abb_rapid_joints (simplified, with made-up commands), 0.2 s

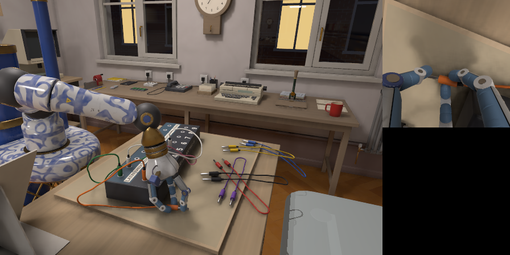R joints 43 66 71 86 -77 61 -137, 664 -34 28, 31 -2 -95, -95 4 -31, 26, tips 0 -34 147, 13 6 146, -13 6 146. Torso joints 507. Base. Camera 983 -508 478, -45 81 -36, 87 49 1
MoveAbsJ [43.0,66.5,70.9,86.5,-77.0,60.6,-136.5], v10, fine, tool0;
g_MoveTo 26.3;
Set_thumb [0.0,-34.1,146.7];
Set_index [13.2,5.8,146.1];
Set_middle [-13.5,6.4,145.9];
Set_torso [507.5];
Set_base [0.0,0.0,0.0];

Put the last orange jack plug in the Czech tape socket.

MoveAbsJ [42.8,66.7,70.8,86.3,-77.2,60.4,-136.5], v10, fine, tool0;
g_MoveTo 11.3;
Set_thumb [0.0,-34.2,146.7];
Set_index [8.1,7.6,145.1];
Set_middle [-8.6,5.1,143.8];
Set_base [-0.1,0.1,0.0];
